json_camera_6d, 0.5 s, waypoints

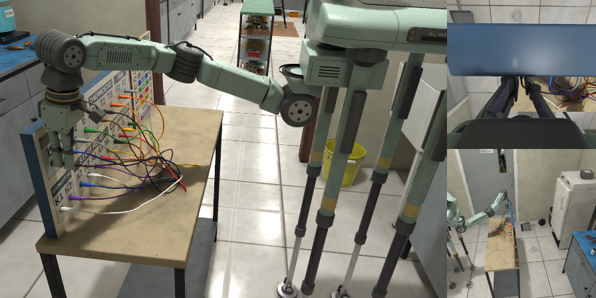R -353 22 795, -18 85 50, 10 -49 87, 10. Base. Camera 1410, 4 -87 -49
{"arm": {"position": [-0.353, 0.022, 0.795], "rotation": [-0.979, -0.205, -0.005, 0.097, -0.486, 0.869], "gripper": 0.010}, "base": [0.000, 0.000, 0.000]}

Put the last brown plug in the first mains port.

{"arm": {"position": [-0.354, 0.023, 0.796], "rotation": [-0.979, -0.206, -0.005, 0.097, -0.486, 0.869], "gripper": 0.025}, "base": [0.000, 0.000, -0.001]}
